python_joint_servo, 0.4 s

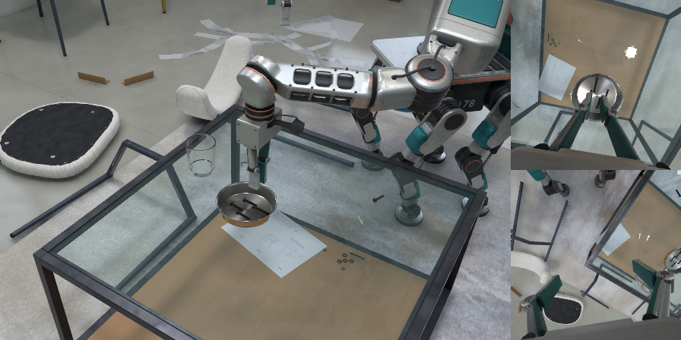R joints 158 9 -99 96 -102 99 -125, 608 18 732, 0 0 -100, 0 100 0, 144. L joints 104 47 -52 73 102 -114 10, 759 465 516, 0 0 -100, 70 71 0, 19. Torso joints 10. Camera 996 1436 1306, -18 -77 -61, -98 22 2
right.servo_j([2.766, 0.151, -1.722, 1.680, -1.783, 1.731, -2.190])
right.gripper.move(0.144)
left.servo_j([1.819, 0.825, -0.911, 1.279, 1.787, -1.983, 0.178])
left.gripper.move(0.019)
torso.move(0.010)

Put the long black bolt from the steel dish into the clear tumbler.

left.servo_j([1.714, 0.780, -0.899, 1.189, 1.641, -1.809, 0.043])
